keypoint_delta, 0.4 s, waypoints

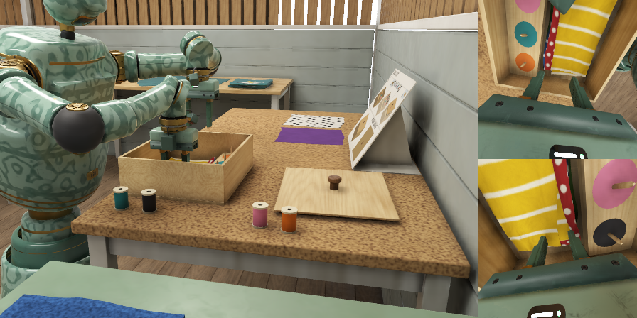R -160 359 1045, 1 100 -1, 97 -1 -25, 41. L -114 258 1226, 1 100 0, -97 1 25, 51. Base. Camera 1202, 0 29 96, 100 0 0

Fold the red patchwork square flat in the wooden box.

R500510500500499499500499500 L500500500 B500500500
